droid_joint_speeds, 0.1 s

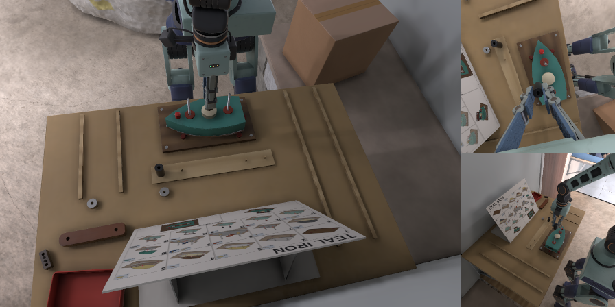R joints 0 6 -13 132 2 41 75, 355 -74 173, 1 0 -100, -100 0 -1, 20. Torso joints 382. Base. Camera 795 -154 747, -43 16 -89, 20 98 7

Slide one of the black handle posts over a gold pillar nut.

[-0.27, -0.37, 0.22, 0.24, -0.12, 0.12, 0.58, 0.92, 0.000, 0.000, 0.000, 0.00]
